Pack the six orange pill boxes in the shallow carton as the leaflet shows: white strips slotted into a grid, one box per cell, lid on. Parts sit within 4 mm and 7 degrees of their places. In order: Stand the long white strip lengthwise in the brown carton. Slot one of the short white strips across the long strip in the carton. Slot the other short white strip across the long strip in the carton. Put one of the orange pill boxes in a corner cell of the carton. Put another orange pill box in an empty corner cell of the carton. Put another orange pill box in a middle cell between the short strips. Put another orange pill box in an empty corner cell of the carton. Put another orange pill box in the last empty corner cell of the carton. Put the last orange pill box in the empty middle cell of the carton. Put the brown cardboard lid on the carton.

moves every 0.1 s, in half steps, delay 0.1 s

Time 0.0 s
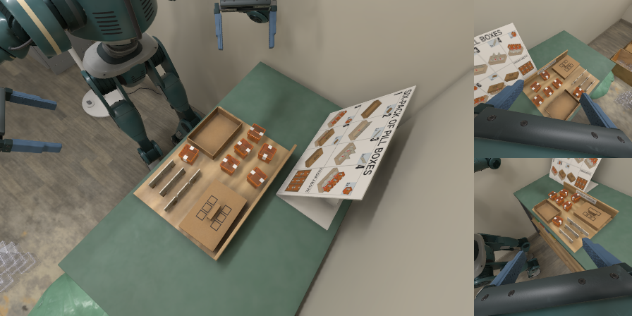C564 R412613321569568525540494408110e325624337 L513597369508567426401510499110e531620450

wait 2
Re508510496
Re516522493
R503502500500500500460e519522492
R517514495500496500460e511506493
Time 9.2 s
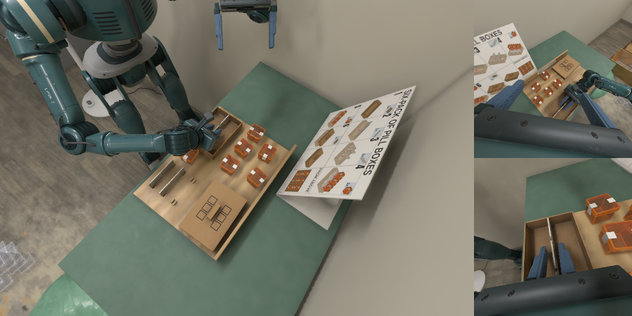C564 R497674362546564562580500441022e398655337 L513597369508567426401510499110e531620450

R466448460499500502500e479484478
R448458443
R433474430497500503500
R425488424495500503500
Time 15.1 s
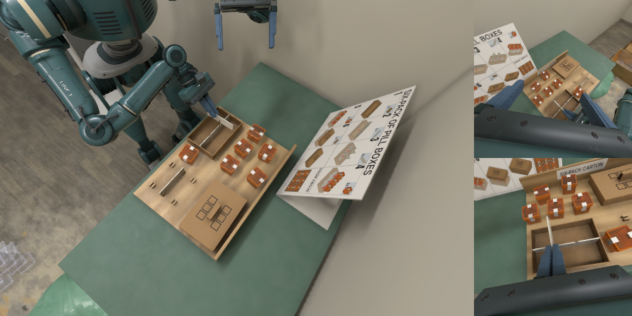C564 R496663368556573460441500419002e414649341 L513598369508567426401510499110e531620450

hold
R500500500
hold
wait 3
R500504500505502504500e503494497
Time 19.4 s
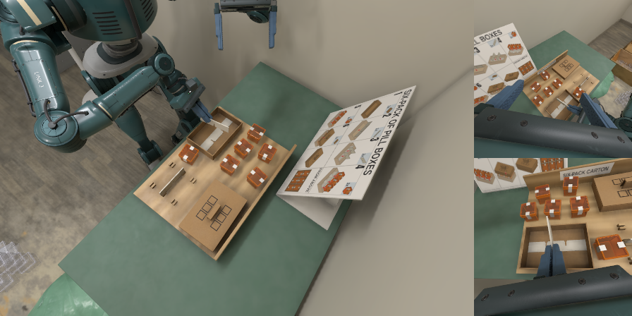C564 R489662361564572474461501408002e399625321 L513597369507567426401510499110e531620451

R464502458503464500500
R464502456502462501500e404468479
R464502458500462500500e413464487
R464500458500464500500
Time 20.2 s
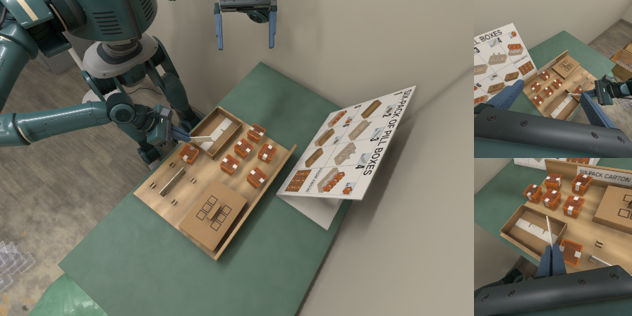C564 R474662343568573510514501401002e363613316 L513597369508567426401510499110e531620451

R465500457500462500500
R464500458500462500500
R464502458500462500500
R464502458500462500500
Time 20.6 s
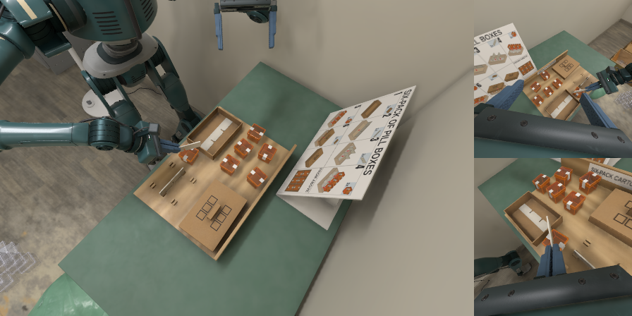C564 R466662333562573528540501409002e357613318 L513597369508567426401510499110e531620451

R464500458498462499500
R463500460497462500500
R465502461499464502500
R466510462500466500500
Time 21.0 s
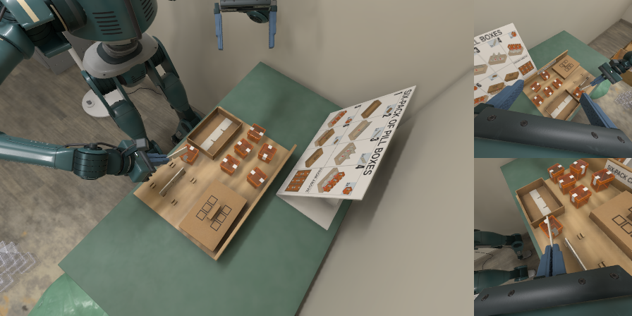C564 R459662325554573542561500421002e356614318 L513597369508567426401510499110e531620450

R469516462500468500500
R474530471500474500500
R482538481500480500500
R492534491
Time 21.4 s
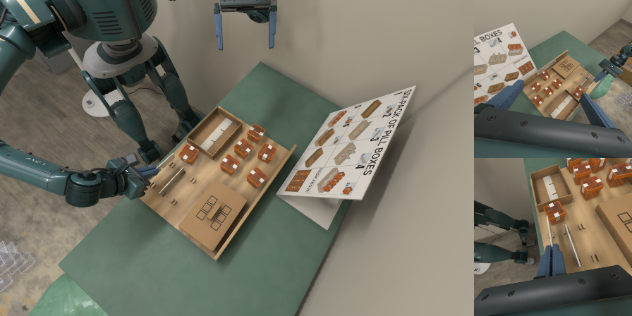C564 R452667317542573554579500438002e361617317 L513597369508567426401510499110e531620450

R498522496
hold
hold
R500500500
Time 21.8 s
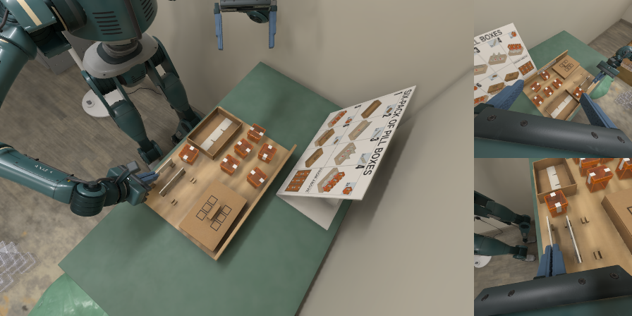C564 R452671317541573555580500440002e362618317 L513597369508567426401510499110e531620450

hold
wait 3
R500510503500498500500
R502518504
R502522504
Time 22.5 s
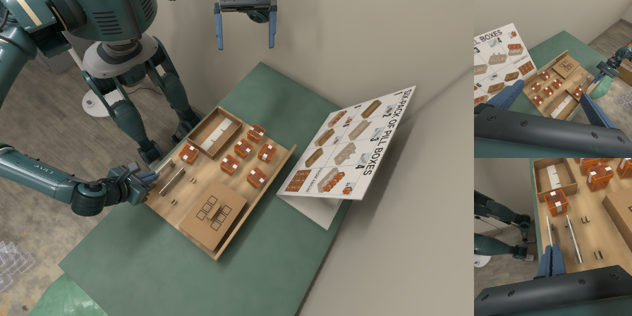C564 R452673317540573555581500441002e362619317 L513597369508567426401510499110e531620451

R500522503e503500500
R500514500
hold
hold
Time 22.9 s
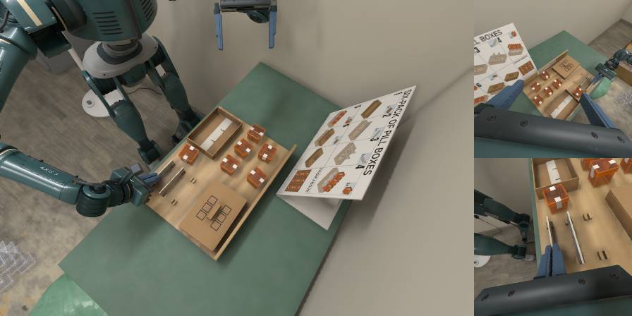C564 R452676317540573555581500441002e363619317 L513597369508567426401510499110e531620450

hold
hold
R500502500500500500520
hold
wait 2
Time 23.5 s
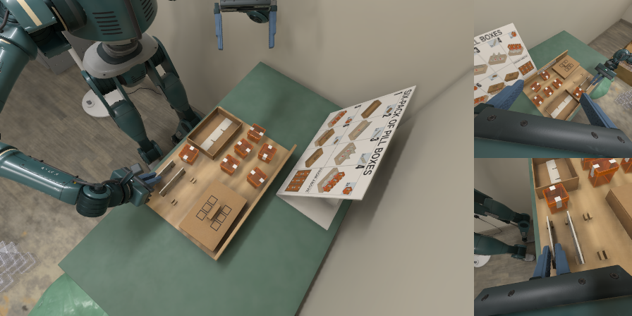C564 R452676317540573555581500441020e363619317 L513597369508567426401510499110e531620450

hold
hold
hold
hold
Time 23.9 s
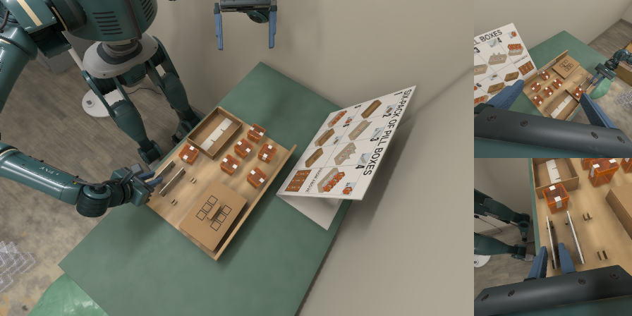C564 R452676317540573555581500441022e363619317 L513597369508567426401510499110e531620450

L498504499500500500460
L494522498507504501460e504498511
L489544494514510501460e506494518
L483566492522516502460
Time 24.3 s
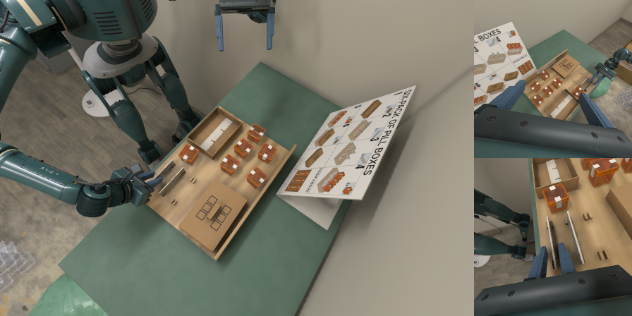C564 R452676317540573555581500441022e363619317 L512599369507568427401510501100e531620451

L479584491527518501460
L476592488528520500462
L478590492528520500500
L481592495530522498500
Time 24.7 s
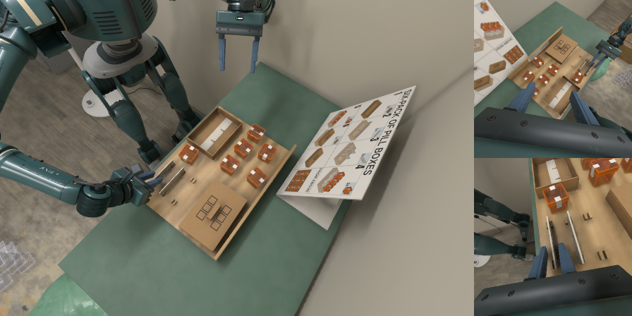C564 R452676317540573555581500441022e363619317 L508616367498580440401508515064e530622451

L483592496529522495500e493510487
L484590497529520495500e498502493
L487590500528520494500
L490590502528522494500
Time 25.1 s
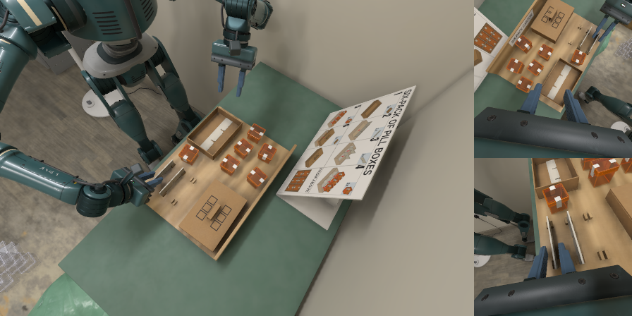C564 R452676317540573555581500441022e363619317 L504638366492592463406505534044e529625448

L492590504528522491500
L495588506526520490500
L495586506526520490500
L497574507523518490500
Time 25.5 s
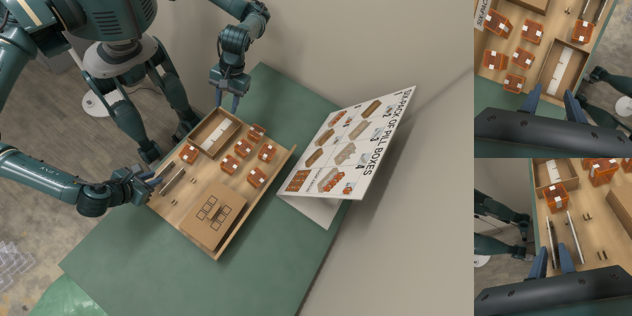C564 R452676317540573555581500441022e363619317 L502655367493598481412503548044e526628445

L498562506518516491500e491504482
L499542504512512494500e498494490
L500524503507506495500e502486494
Le501494498
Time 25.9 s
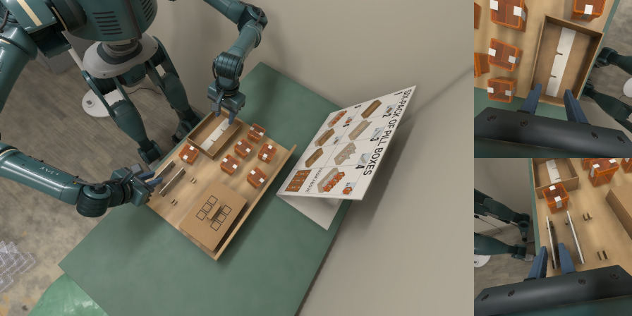C564 R452676317540573555581500441022e363619317 L502669368498600496419500558044e525628441

L500502500500500500500
hold
hold
hold
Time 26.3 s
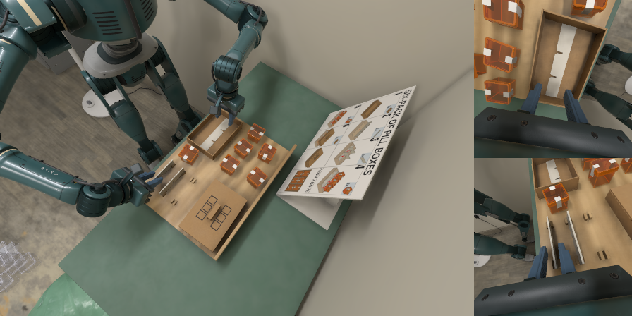C564 R452676317540573555581500441022e363619317 L502670368498600497419501559044e525629441

L497522503503500500500
L496544505506502499500
L497552503
L499544502503500500500
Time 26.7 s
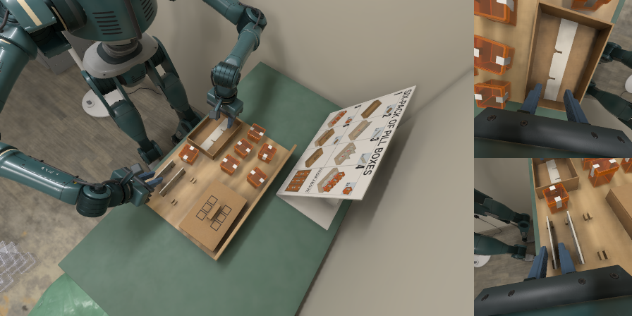C564 R452676317540573555581500441022e363619317 L501677369499600499419499559044e524631441

L499534502
L500520500
L500510500
hold
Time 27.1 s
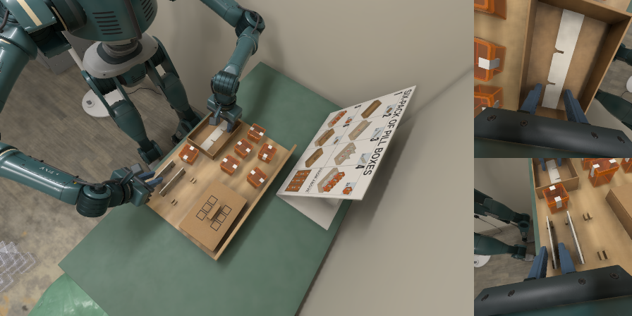C564 R452676317540573555581500441022e363619317 L501682369499600500419499559044e523633441

L500502500500500500460
L500502500500500500460
L499502502500500500460
L499502502500500500468
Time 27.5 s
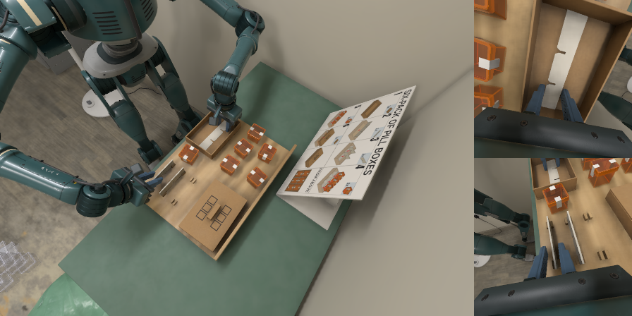C564 R452676317540573555581500441022e363619317 L501682369499600499419500559030e523633441

hold
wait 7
L502490501
L502476501
L500460500
